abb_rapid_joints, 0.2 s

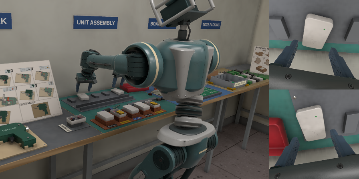R joints 83 23 -99 51 -94 64 -155, 658 -207 64, 24 2 -97, -9 100 0, 66. L joints 82 5 -103 44 -97 54 -150, 678 54 62, 39 -9 -91, 23 97 0, 66. Torso joints 380. Base. Camera -705 987 618, 67 -67 -30, -68 -73 9
T_ROB_R: MoveAbsJ [82.8,22.8,-99.1,50.8,-94.1,63.7,-154.6], vmax, fine, tool0;
T_ROB_R: g_MoveTo 65.6;
T_ROB_L: MoveAbsJ [82.4,5.4,-103.3,43.6,-97.3,53.6,-149.7], vmax, fine, tool0;
T_ROB_L: g_MoveTo 65.6;
Set_torso [379.8];
Set_base [0.0,0.0,0.0];

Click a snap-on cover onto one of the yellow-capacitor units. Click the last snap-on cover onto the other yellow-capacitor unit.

T_ROB_R: MoveAbsJ [82.8,23.1,-99.3,51.4,-94.4,63.5,-154.1], vmax, fine, tool0;
T_ROB_L: MoveAbsJ [82.3,5.4,-103.4,43.8,-97.5,53.5,-149.4], vmax, fine, tool0;
